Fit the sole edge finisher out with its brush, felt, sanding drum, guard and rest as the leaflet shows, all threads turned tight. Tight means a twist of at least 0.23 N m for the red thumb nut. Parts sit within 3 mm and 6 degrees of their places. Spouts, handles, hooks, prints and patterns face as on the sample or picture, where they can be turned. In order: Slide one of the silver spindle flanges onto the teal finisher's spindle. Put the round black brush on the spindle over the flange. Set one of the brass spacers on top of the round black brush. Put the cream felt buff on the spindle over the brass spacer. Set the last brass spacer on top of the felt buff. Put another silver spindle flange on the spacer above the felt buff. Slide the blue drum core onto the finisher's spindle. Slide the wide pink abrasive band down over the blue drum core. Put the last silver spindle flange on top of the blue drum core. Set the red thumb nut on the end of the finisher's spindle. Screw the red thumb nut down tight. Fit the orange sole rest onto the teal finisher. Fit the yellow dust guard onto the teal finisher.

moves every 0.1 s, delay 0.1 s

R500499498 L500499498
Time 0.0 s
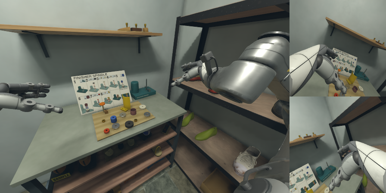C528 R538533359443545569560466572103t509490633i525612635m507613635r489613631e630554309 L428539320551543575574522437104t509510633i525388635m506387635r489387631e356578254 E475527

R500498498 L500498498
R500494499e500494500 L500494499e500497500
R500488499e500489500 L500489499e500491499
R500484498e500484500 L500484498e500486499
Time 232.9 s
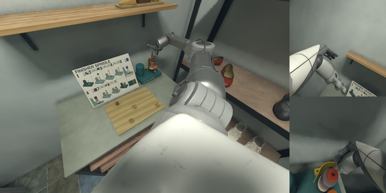C551 R522629473484598508510493599000t517543634i526558635m507557635r489547560e569565368 L393531279510543590595522479104t509510633i525388635m506387635r489387631e361570186 E447550

Rt495510496
Rt495510496
R500497498t495510496
Rt495510496
Rt495510497
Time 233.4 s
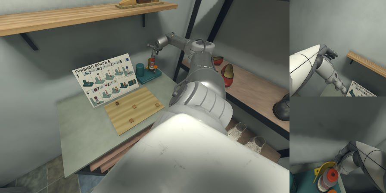C551 R522629473484598508510493599000t517543633i526558635m507557635r489547560e569565368 L393531279510543590595522479104t509510633i525388635m506387635r489387631e361570186 E447550

Rt495510497
Rt495510497
Rt496510497
Rt498504498i499498499m500498499
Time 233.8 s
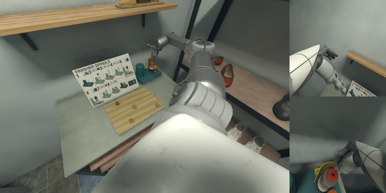C551 R522629473484598508510493599000t517543634i526558635m507557635r489547560e569565368 L393531279510543590595522479104t509510633i525388635m506387635r489387631e361570186 E447550

Rt500500499i500501500m500501500
R500498499t500499500
R500498500t500499500i500501500m500501500
Rt500499500m500501500
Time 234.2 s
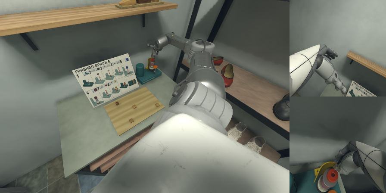C551 R522629473484598508510493599001t517542634i526559635m507558635r489547560e568565368 L393531279510543590595522479104t509510633i525388635m506387635r489387631e361570186 E447550

R501496500t500498500i500502500m500502500
R501494500t499494500i500505500m500506500r500499502
R500491499i500505500m500507500r500498505
R500487498i500504500r500499506
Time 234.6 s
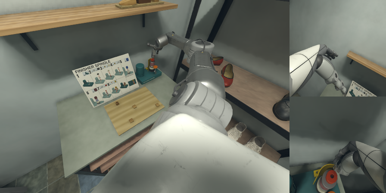C551 R522627474484598508510493599010t516537634i526563635m507563635r489546562e568564368 L393531279510543590595522479104t509510633i525388635m506387635r489387631e361570186 E447550

R500483498r500499506
R500486498r500499505
Rr500498504
R501498498r500499503
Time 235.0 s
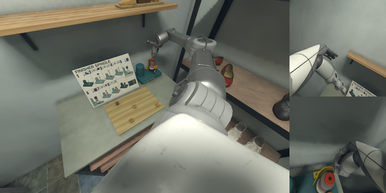C550 R522622474484598509510493599013t516536634i526565635m507566635r489544569e569562368 L393531279510543590595522479104t509510633i525388635m506387635r489387631e361570186 E447550

Rr500499502
hold
hold
R500489497t499497500i500504500m500503500
R500480494t499493500i500507500m500507500
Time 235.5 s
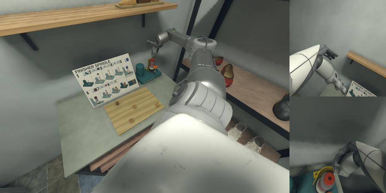C551 R522622474484598508510493599014t516535634i526565635m507566635r489543571e570561368 L393531279510543590595522479104t509510633i525388635m506387635r489387631e361570186 E447550

R500478480500501502500t498490500i500510500m500510500
R499482464499503505500t498489500i500511500m500511500
R499486454499504506500t498489500i500511500m500511500
R499491448499505506500t498489500i500511500m500511500
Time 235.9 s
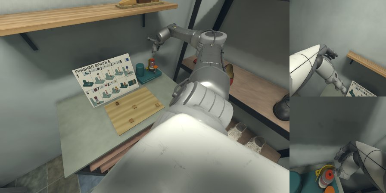C551 R521614464480598509513493599036t514524634i526577635m507577635r489543571e580547363 L393531279510543590595522479104t509510633i525388635m506387635r489387631e361570186 E447550

R498495446498505507500t498489500i500511500m500511500
R497495447497504507500t498489500i500511500m500511500
R497495450497504506500t498489500i500511500m500511500
R498496453497504505500t498491500i500509500m500509500
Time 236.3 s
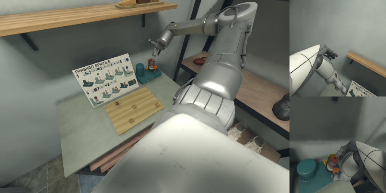C550 R519612442472595510521496598064t512511634i526591635m507591635r489543571e582522356 L393531279510543590595522479104t509510633i525388635m506387635r489387631e360571186 E447550

R499497463498503504500
R500498475498502503500
R501499487
R501499495
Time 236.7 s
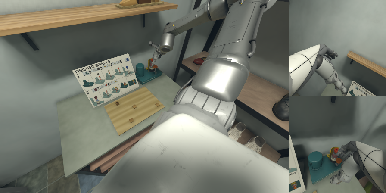C550 R518611429467594509525500597078t511504634i526598635m507598635r489543571e578510352 L393531279510543590595522479104t509510633i525388635m506387635r489387631e361570187 E447550

hold
hold
hold
hold
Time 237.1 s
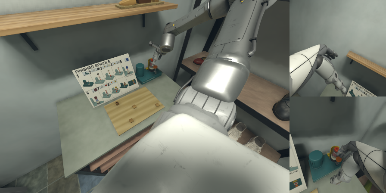C550 R518611428467594508525500597078t511504634i526598635m507598635r489543571e578510352 L393531279510543590595522479104t509510633i525388635m506387635r489387631e361570186 E447550

hold
hold
hold
hold
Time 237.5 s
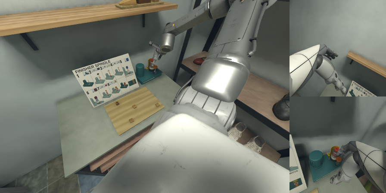C550 R518611428467594508525500597078t511504634i526598635m507598635r489543571e578510352 L393531279510543590595522479104t509510633i525388635m506387635r489387631e361570186 E447550

hold
hold
hold
hold
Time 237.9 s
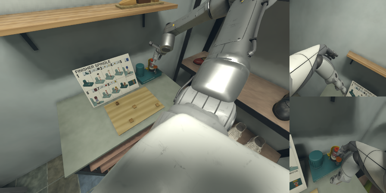C550 R518611428467594508525500597078t511504634i526598635m507598635r489543571e578510352 L393531279510543590595522479104t509510633i525388635m506387635r489387631e361570186 E447550

done
